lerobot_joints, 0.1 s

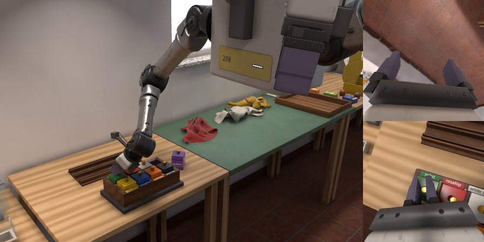R joints 5 52 -58 105 -8 -84 -58, 327 -400 118, 37 -59 -72, -85 -53 0, 14. L joints -9 119 19 113 -65 77 -22, 429 419 669, 19 -2 -98, -77 -62 -13, 94. Torso joints 582. Camera 797 691 785, -54 -76 -37, -81 58 0
{"right_j1.pos": 4.8, "right_j2.pos": 51.6, "right_j3.pos": -58.1, "right_j4.pos": 105.1, "right_j5.pos": -8.2, "right_j6.pos": -84.3, "right_j7.pos": -57.8, "right_grip.pos": 15, "left_j1.pos": -8.9, "left_j2.pos": 118.6, "left_j3.pos": 19.3, "left_j4.pos": 112.8, "left_j5.pos": -64.7, "left_j6.pos": 76.9, "left_j7.pos": -21.8, "left_grip.pos": 100, "t1.pos": 581.6}

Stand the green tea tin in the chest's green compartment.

{"right_j1.pos": 4.8, "right_j2.pos": 51.6, "right_j3.pos": -58.1, "right_j4.pos": 105.1, "right_j5.pos": -8.2, "right_j6.pos": -84.3, "right_j7.pos": -57.8, "right_grip.pos": 31, "left_j1.pos": -8.8, "left_j2.pos": 118.6, "left_j3.pos": 19.3, "left_j4.pos": 112.8, "left_j5.pos": -64.7, "left_j6.pos": 76.9, "left_j7.pos": -21.8, "left_grip.pos": 100, "t1.pos": 581.7}
